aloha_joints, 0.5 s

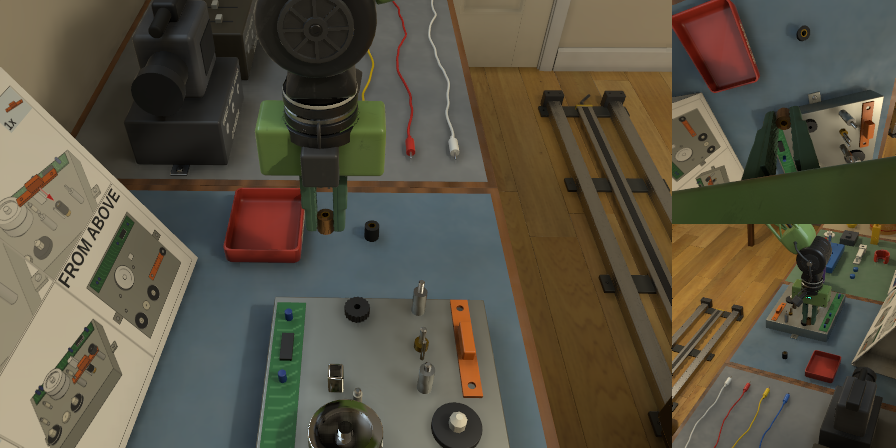R joints -3 39 97 0 44 -87, 881 39 98, 0 0 -100, -100 0 0, 17. Torso joints 531. Base. Camera 851 473 540, 3 -70 -71, -100 -3 -1
[-0.047, 0.680, 1.695, 0.004, 0.770, -1.527, 0.16, 0.531, 0.000, 0.000, 0.000]

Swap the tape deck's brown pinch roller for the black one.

[0.037, 0.784, 1.540, 0.000, 0.817, -1.607, 0.00, 0.531, 0.000, 0.000, 0.000]
